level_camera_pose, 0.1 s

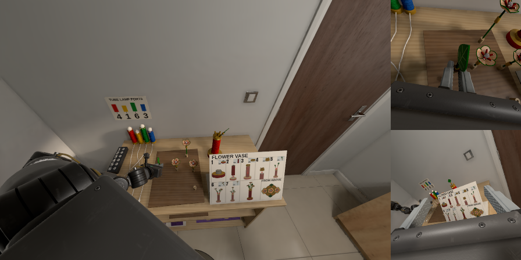R 602 357 64, -43 7 90, 86 33 38, 110. L -215 684 454, 21 64 74, 96 -2 -27, 12. Base. Head 33 41. Camera 810, 0 66 75, 100 0 0
R651589266457507590586533538110 L446671363521564574596498473012 B500500500 E500500

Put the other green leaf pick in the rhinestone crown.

L457659367534563570592493462000 E499500
